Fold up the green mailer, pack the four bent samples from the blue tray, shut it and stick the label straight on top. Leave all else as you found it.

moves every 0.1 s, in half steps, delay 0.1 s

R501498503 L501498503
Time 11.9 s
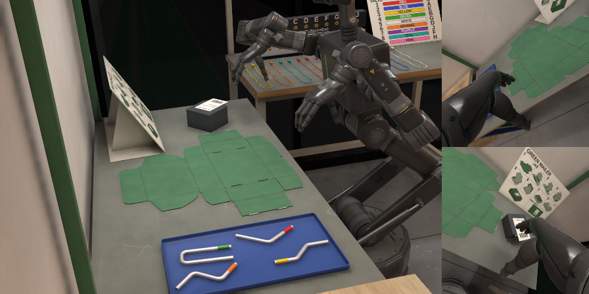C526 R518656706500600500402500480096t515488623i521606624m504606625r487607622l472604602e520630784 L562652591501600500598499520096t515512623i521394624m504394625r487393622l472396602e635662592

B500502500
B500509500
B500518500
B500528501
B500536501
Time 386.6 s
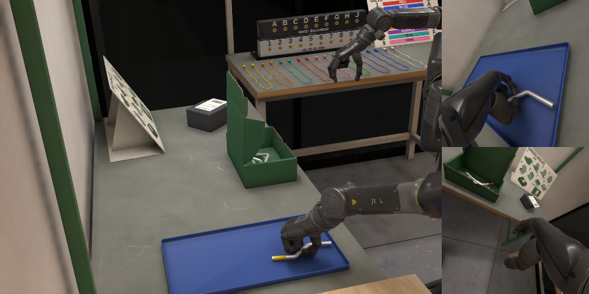C526 R601650680500600500400500505060t515509624i523584625m507584625r490540566l479539560e702607693 L537699500500600500584500446000t518464606i521445608m507456563r490459557l478459551e607616437

L499422502
L498408504e530504496
L490406517498494499500
L482416534498486499500
L467430558500474500500
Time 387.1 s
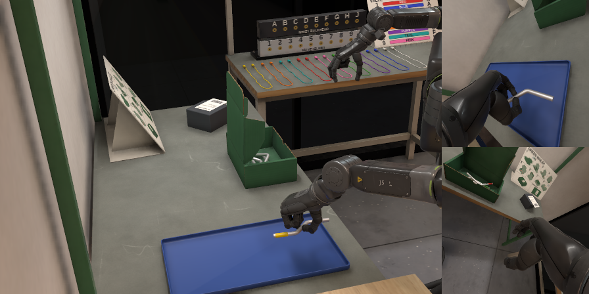C526 R601650680500600500400500505060t515509624i523584625m507584625r490540566l479539560e702607693 L537680501500600500585500447000t518464606i519445608m507455563r490458556l478459551e613616436

L461444577500464500500
L466466599500460500500
L476484614500460500500
L486498621500460500500
L493500622500460500500
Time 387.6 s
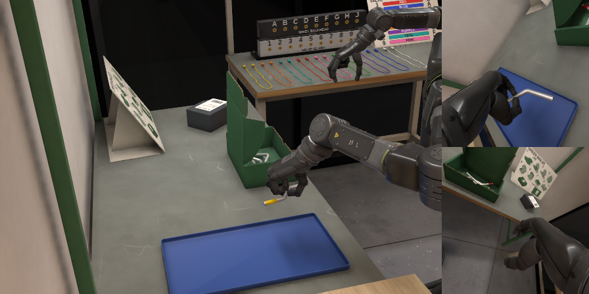C526 R601650680500600500400500505060t515509624i523584625m507584625r490540566l479539560e702607693 L530669520500600500596500472000t518464606i519445608m507455563r490458556l478459551e588613442

L508498616500458500500e354476618
L525500608500458500500e371478628
L547500599500458500500e390484639
L559500593500458500500e405490650
L561502592500458500500e420492661
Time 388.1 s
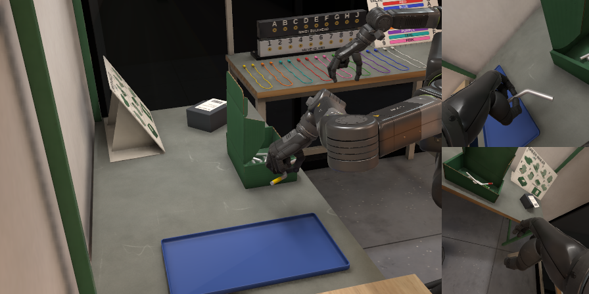C526 R601650681500600500400500505060t515509624i523584625m507584625r490540566l479539560e702607693 L534669547500600500600500506000t518464606i519445608m507455563r490458556l478459551e554608471

L552506592500458500500e438482665
L539508593500458500500e458470663
L526508593500460500500e478460659
L506508597500472500500e496452643
Re500502500 L486502608e509454625
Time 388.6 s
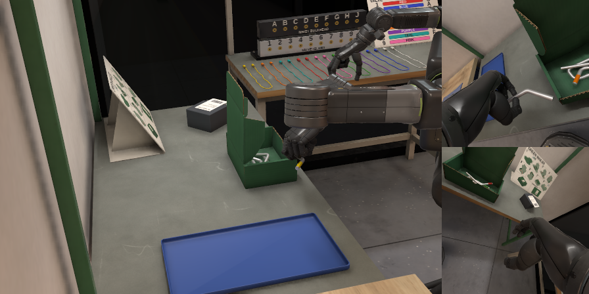C526 R601650681500600500400500505060t515509624i523584625m507584625r490540566l479539560e702606693 L545671570500600499591501540000t518464606i519445608m507455563r490458556l478459551e541603511

L474496615e514472610
L472502615501500498500e515504602
L472498615e519512597
L472500615e525514595
L471498616e532516594
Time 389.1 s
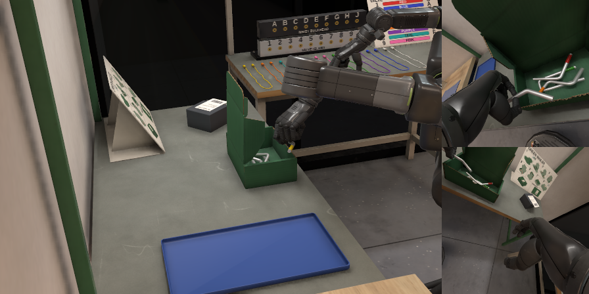C526 R601650681500600500400500505060t515509624i523584625m507584625r490540566l479539560e702606693 L540671598500600499589500546000t518464606i519445608m507455563r490458556l478459551e544599538

L474496609e534528590
L483498571e524526559
L492500527
hold
hold
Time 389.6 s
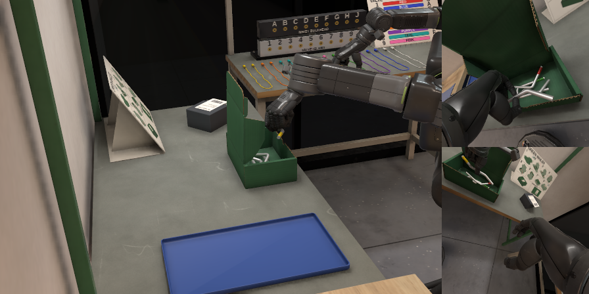C526 R601650681500600500400500505060t515509624i523584625m507584625r490540566l479539560e702607693 L535671620500600499589500546000t518464606i519445608m507455563r490458556l478459551e550603555

hold
hold
hold
L502498496t502490496i503512492r500499499
hold
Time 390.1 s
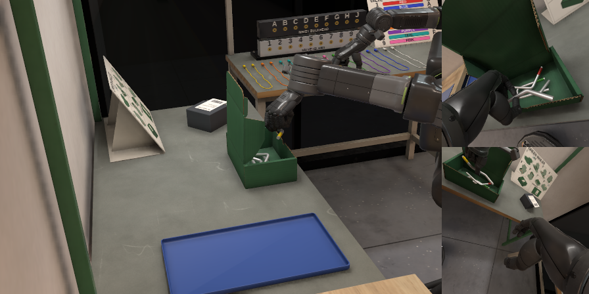C526 R601650681500600500400500505060t515509624i523584625m507584625r490540566l479539560e702607693 L535671619500600500589500546000t518464606i519445608m507455563r490458556l478459551e550603555

L502496496
hold
hold
hold
L461508489
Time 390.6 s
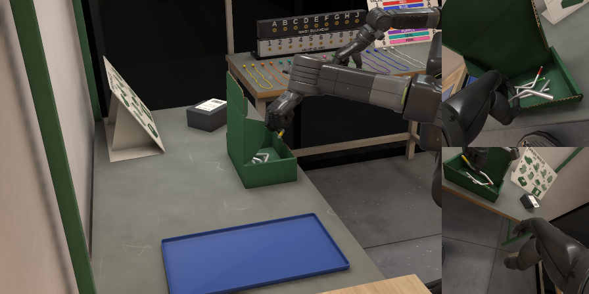C526 R601650681500600500400500505060t515509624i523584625m507584625r490540566l479539560e702607693 L535671619500600500589500546000t518464606i519445608m507455563r490457556l478459551e550603555

L425520481
L402532475
L412542480
L439560485502500501500
L472574494e502542510
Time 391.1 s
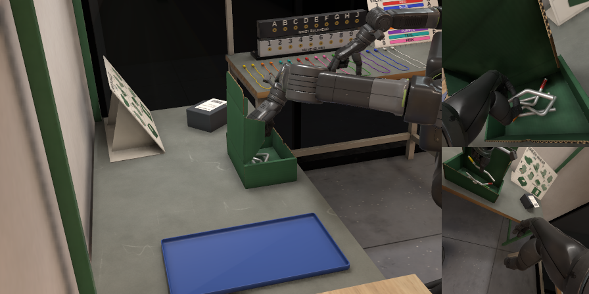C526 R601650681500600500400500505060t515509624i523584625m507584625r490540566l479539560e702607693 L518678615500600499589500546000t518464606i519445608m507455563r490457556l478459551e548608551

L495574498e505540513
L501560498e506534511
L502534496
hold
L501500498
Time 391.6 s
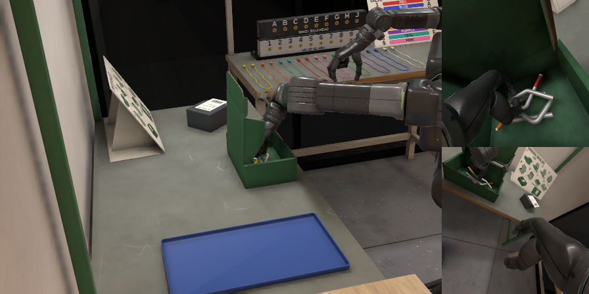C526 R601650681500600500400500505060t515509624i523584625m507584625r490540566l479539560e702607693 L516692615500600500589500546000t518464606i519445608m507455563r490457556l478459551e548616553

hold
hold
L501500498
L501504498
L501508498
L501508498
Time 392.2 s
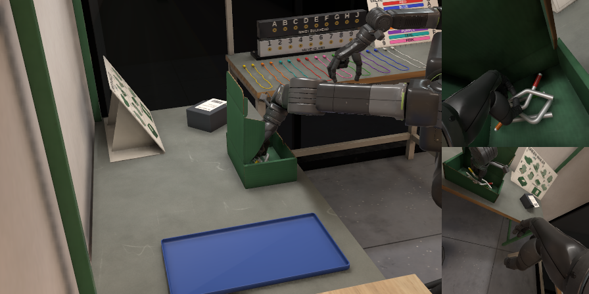C526 R601650681500600500400500505060t515509624i523584625m507584625r490540566l479539560e702607693 L516693615500600500589500546000t518464606i519445608m507455563r490457556l478459551e548617553

L501508498
L501510498
L501510498
L501510498
L501496498
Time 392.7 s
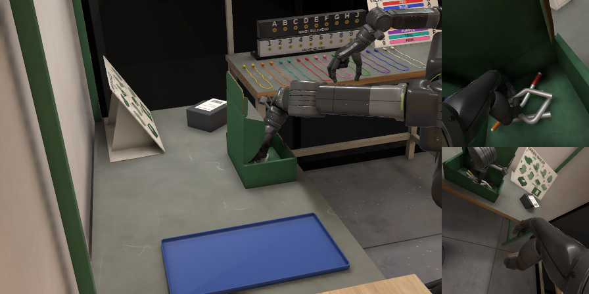C526 R601650681500600500400500505060t515509624i523584625m507584625r490540566l479539560e702607693 L516696615500600500589500546000t518464606i519445608m507455563r490457556l478459551e549619553

hold
L499496497
hold
hold
hold
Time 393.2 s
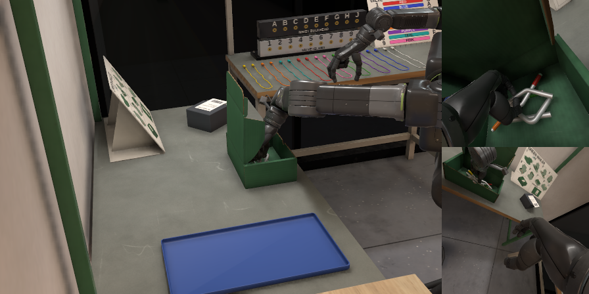C526 R601650681500600500400500505060t515509624i523584625m507584625r490540566l479539560e702607693 L516696615500600500589500546000t519464606i519445608m507455563r490457556l478459551e549619553

Lt501493497i502509494
Lt500498499i500503498
Lt500501500i500499500
Lt500501500
Lt500502500i500498500
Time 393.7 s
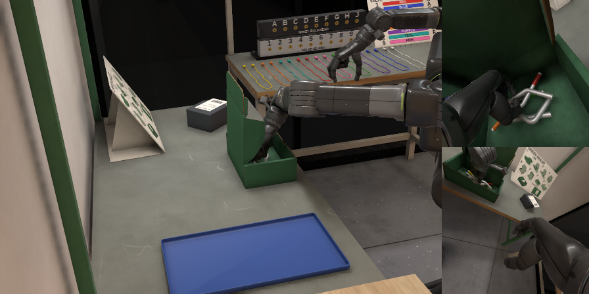C526 R601650681500600500400500505060t515509624i523584625m507584625r490540566l479539560e702607693 L516695615500600500589500546001t518466606i519444608m507455563r490457556l478459551e549619553

Lt500502500i500498500
Lt500504500i499496500
Li499496500m500500501r500501501l500500501
Lt500501500i500496500m500501505r500502504l500500503
Lt500499500i500498500
